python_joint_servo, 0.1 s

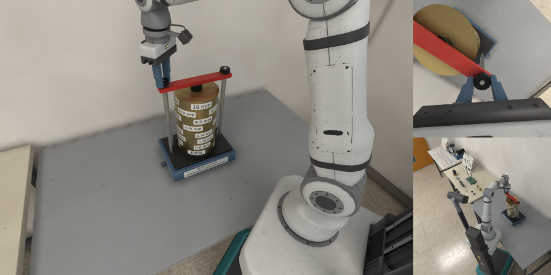R joints 2 18 89 0 73 166, 583 -15 1150, 0 0 -100, -21 98 0, 33. Torso joints 508. Base. Camera 150 394 1489, 39 -59 -70, -82 -57 3
arm.servo_j([0.027, 0.313, 1.559, -0.004, 1.270, 2.900])
arm.gripper.move(0.033)
torso.move(0.508)
base.move(0.000, 0.000, 0.000)

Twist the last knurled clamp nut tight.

arm.servo_j([0.027, 0.318, 1.553, -0.002, 1.278, 2.920])
arm.gripper.move(0.018)
